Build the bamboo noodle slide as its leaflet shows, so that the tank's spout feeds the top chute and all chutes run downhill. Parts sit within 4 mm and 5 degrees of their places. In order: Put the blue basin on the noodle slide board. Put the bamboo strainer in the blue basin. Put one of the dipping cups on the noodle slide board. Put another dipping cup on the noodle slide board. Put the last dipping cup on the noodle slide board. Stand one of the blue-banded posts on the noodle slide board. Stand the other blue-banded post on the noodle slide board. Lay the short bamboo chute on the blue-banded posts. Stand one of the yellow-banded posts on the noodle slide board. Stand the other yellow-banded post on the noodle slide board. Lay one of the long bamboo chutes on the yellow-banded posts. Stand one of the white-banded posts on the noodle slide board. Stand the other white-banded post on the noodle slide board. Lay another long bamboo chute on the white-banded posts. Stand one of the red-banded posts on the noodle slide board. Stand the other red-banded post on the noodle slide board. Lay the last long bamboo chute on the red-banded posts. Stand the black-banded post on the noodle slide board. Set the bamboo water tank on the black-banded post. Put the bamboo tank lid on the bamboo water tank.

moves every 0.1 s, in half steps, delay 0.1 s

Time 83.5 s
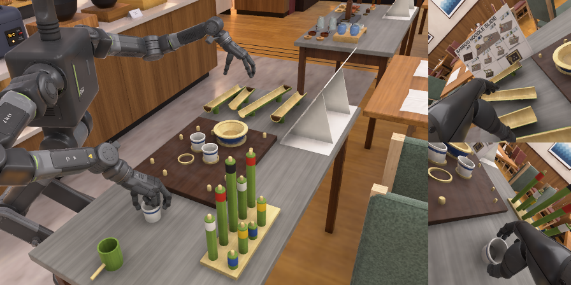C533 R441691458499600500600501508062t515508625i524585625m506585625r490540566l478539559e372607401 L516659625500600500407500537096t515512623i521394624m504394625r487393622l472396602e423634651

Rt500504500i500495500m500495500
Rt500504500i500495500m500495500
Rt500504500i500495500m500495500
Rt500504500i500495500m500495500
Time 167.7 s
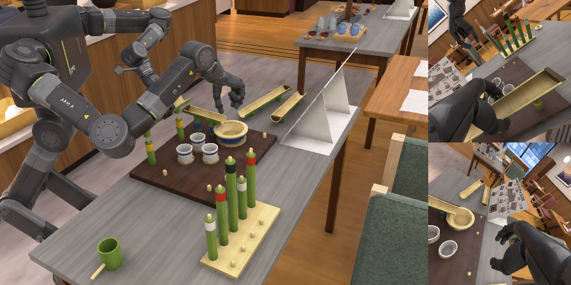C533 R503635504500600500579500561037t515521625i524573626m506573625r490540566l479539560e430620445 L443657540496600494415500553042t515485624i523428625m506428625r490458556l478459551e438601634

L502500500
L500500500
L500504500
L498508500
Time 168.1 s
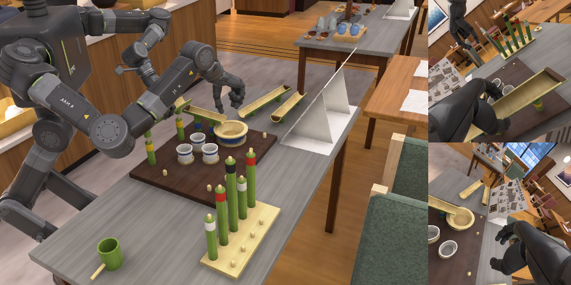C533 R503635504500600500579500561037t515521625i524573626m506573625r490540566l479539560e430620445 L443657540496600492415501553042t515485624i523428625m506428625r490458556l478459551e437602635

L498512500
L498512500
L498512500
L498510500
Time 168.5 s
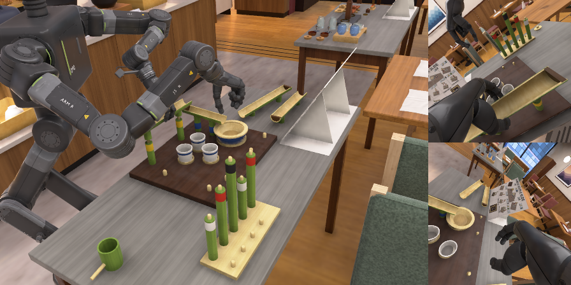C533 R503635504500600500579500561037t515521625i524573626m506573625r490540566l479539560e430620445 L443660540496600492415501553042t515485624i523428625m506428625r490458556l478459551e437604635

L498510500
L498510500
L498512500
L498510500
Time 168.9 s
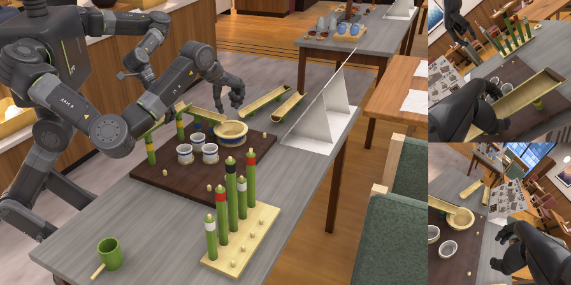C533 R503635504500600500579500561037t515521625i524573626m506573625r490540566l479539560e430620445 L443662540496600492415501553042t515485624i523428625m506428625r490458556l478459551e436606635

L498506500
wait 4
L498500500t500493499i500503499m500503499
Lt500499500i500501500m500501500
Lt500501500i500499500m500499500
Lt500501500i500498500m500498500
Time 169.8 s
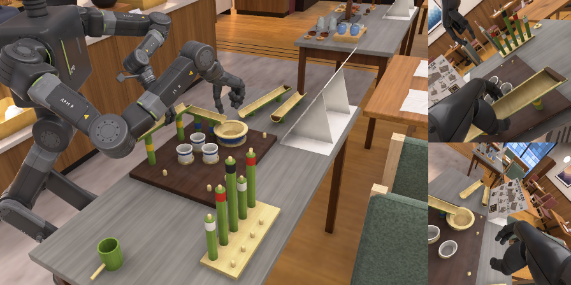C533 R503635504500600500579500561037t515521625i524573626m506573625r490540566l479539560e430620445 L443663540496600492415501553045t515487624i524427625m506427625r490458556l478459551e436606635

Lt500502500i500498500m500498500
Lt500502500i500498500m500498500
Li500497500m500497500r500500501l500500501
Lt500499500i500496500m500496500r500500503l500501503
Lt500497500r500501503l501503504
Lr500502506l501502505
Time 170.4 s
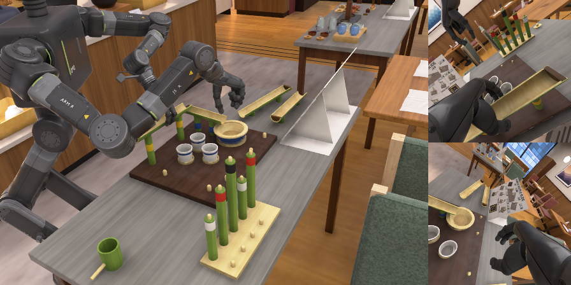C533 R503635504500600500579500561037t515521625i524573626m506573625r490540566l479539560e430620445 L443663540496600492415501553051t515488624i524422625m506423625r490458558l478459553e436606635

L498488500t500503500i500494500m500494500r500500504l501500503
L498466500m500494500r500500503l500500502e507476503
L511444506r500500502l500500502e506456509
L535428516500502500500r500501503e500438522
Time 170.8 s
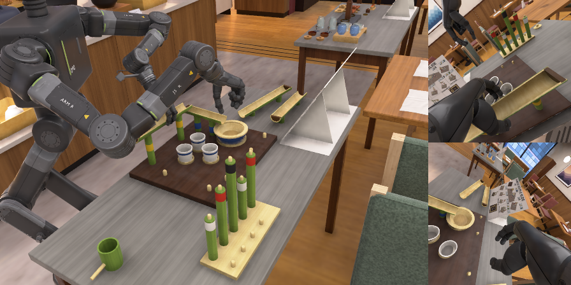C533 R503635504500600500579500561037t515521625i524573626m506573625r490540566l479539560e430620445 L443661540496600492415501553057t515489624i524417625m506417625r490459562l479461557e436605635

L564430530502504500500l500500502e490432536
L593448543504508497500
L610468552506512497500
L620488558508514497500
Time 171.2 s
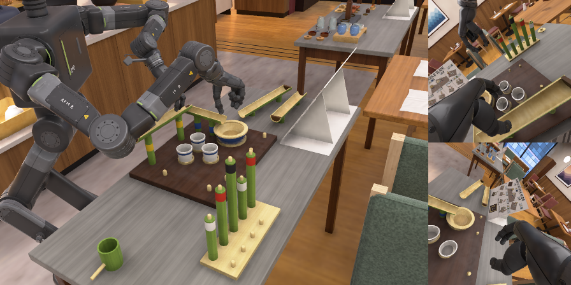C533 R503635504500600500579500561037t515521625i524573626m506573625r490540566l479539560e430621445 L457649546497600494417501556059t515491624i524416625m506416625r490460565l478461559e434592643

L617500557507514495500
L618512559507512495500r500500501e492486512
L609518554505510495500
L596518548
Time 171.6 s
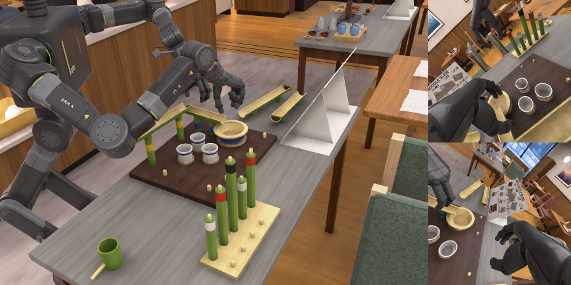C533 R503635504500600500579500561037t515521625i524573626m506573625r490540566l479539560e430620445 L480650557498600499422500563059t515491624i524416625m506416625r490460566l478461559e432589645

L576520540502504498500
L556516531
L536512520
L516504507
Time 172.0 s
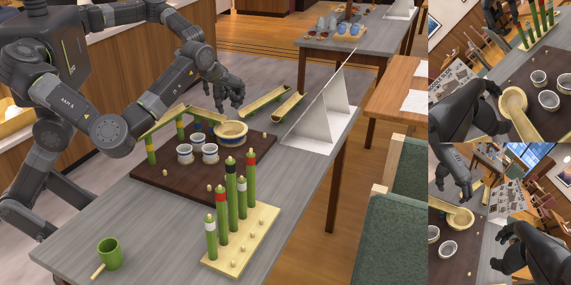C533 R503635504500600500579500561037t515521625i524573626m506573625r490540566l479539560e430620445 L494653564499600500424499565059t515491624i524416625m506416625r490460566l478461559e433590644

L504500501
hold
hold
hold
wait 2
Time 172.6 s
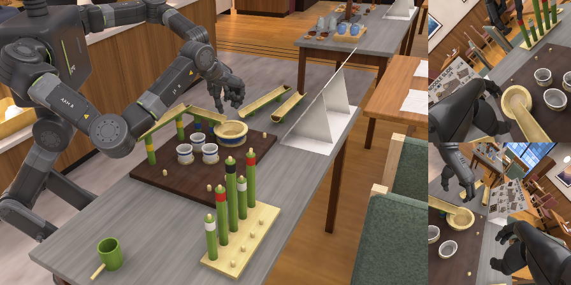C533 R503635504500600500579500561037t515521625i524573626m506573625r490540566l479539560e430620445 L496654565500600500424500565059t515491624i524416625m506416625r490460566l478461559e433591644

L496498499
hold
L498496498
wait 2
B500500498
B501501491
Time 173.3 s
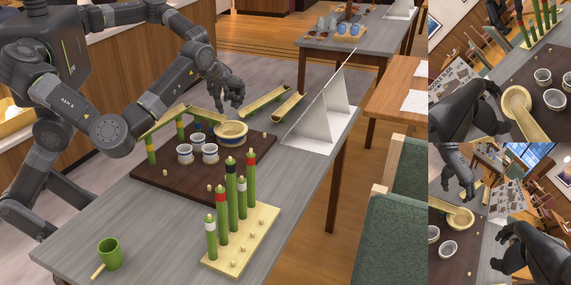C533 R503635504500600500579500561037t515521625i524573626m506573625r490540566l479539560e430620445 L495654564500600500424500565059t515491624i524416625m506416625r490460566l478461559e433590644

B502502479
B504503467
B505504455
B506505446
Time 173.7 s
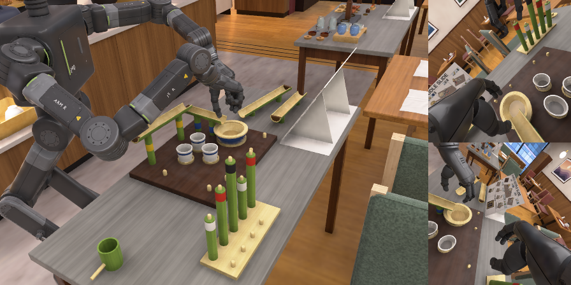C533 R501635493500600500584500554037t515521625i524573626m506573625r490540566l479539560e423620441 L499654554500600500430500571059t515491624i524416625m506416625r490460566l478461559e443590638

B507506437
L496498501 B508507429
B508507424
B509507419
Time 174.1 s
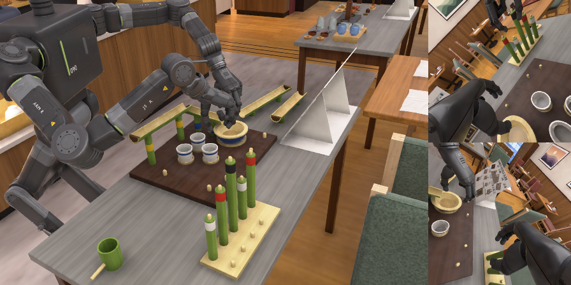C533 R492635470500600500593500537037t515521625i524573626m506573625r490540566l479539560e405620433 L502654530500600500445500584059t515491624i524416625m506416625r490460566l478461559e464591623

B509507418
B509507416
B509507418
B509507421
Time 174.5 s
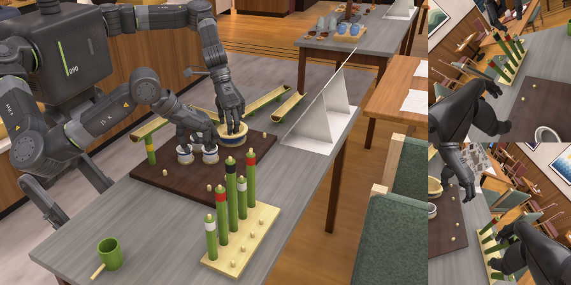C533 R476635444500600500599500514037t515521625i524573626m506573625r490540566l479539560e383620429 L500654500500600500466500594059t515491624i524416625m506416625r490460566l478461559e485591600

B508507427
B507506433
B506505442
B505505451
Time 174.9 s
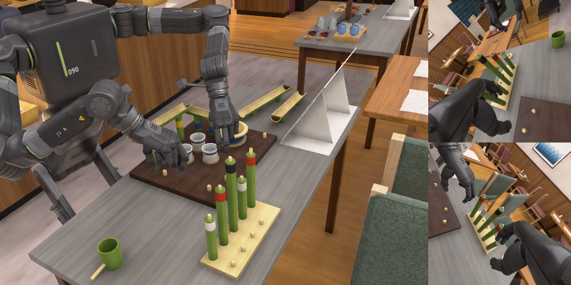C533 R459635426500600500600500495037t515521625i524573626m506573625r490540566l479539560e365620429 L493654477500600500485500599059t515491624i524416625m506416625r490460566l478461559e498590578

B504504462
B503503474
B502501485
hold
